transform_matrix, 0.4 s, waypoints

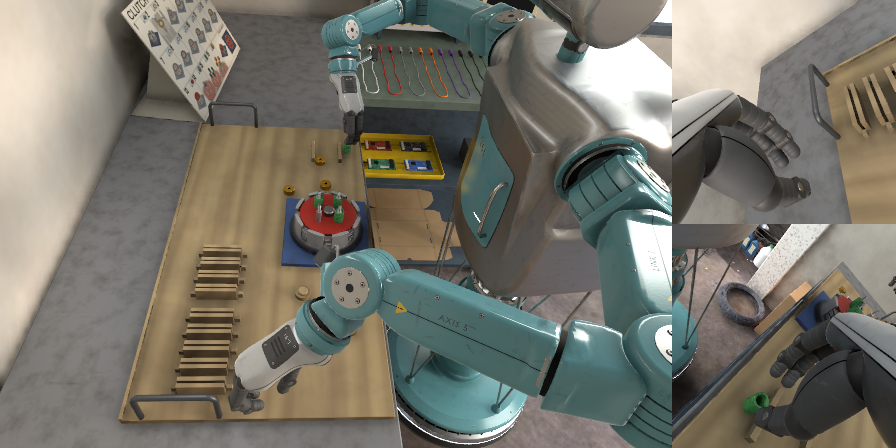R 390 -232 917, 0 1 -100, -14 99 1, 31, tips 15 24 125, 24 70 125, 7 70 125. L 537 418 970, 0 0 -100, -91 -42 0, 21, tips 15 -29 125, 23 -64 126, 7 -65 126. Base. Camera 508 676 1552, -8 -69 -72, -100 4 8
right matrix: -0.991 -0.135 -0.002 0.390 -0.135 0.991 0.005 -0.232 0.001 0.005 -1.000 0.917; gripper: 0.031; thumb: 0.015 0.024 0.125; index: 0.024 0.070 0.125; middle: 0.007 0.070 0.125
left matrix: 0.418 -0.909 -0.002 0.537 -0.909 -0.418 0.004 0.418 -0.004 0.000 -1.000 0.970; gripper: 0.021; thumb: 0.015 -0.029 0.125; index: 0.023 -0.064 0.126; middle: 0.007 -0.065 0.126
base: 0.000 0.000 0.000

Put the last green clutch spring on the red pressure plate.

right matrix: -0.990 -0.140 0.002 0.392 -0.140 0.990 0.000 -0.232 -0.002 0.000 -1.000 0.889
left middle: 0.007 -0.064 0.126
